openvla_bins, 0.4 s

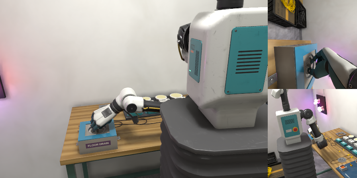R -174 189 943, -43 58 69, -71 26 -66, 8, tips 15 30 125, 15 64 126, 7 43 74, -10 40 66, -22 39 59. Base. Camera 1384, -4 -94 -34

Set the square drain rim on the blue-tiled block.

127 107 121 128 128 128 21 128 128 128 128 128 128 128 128 128 128 128 128 128 128 128 128 128 128
